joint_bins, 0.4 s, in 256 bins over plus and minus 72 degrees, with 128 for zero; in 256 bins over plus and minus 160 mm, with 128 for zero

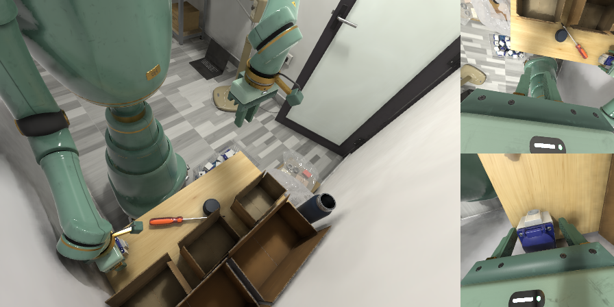R joints -2 2 30 91 38 -106 117, 288 -411 767, 1 0 -100, 92 -40 0, 84. L joints 96 5 -102 82 124 -95 80, 444 -31 1080, 0 0 -100, -42 -91 0, 25. Torso joints 447. Base. Camera 504 -407 1461, -9 57 -82, 88 43 20

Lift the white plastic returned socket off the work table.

128 128 128 128 128 128 128 108 128 128 128 128 128 128 128 58 128 128 128 128
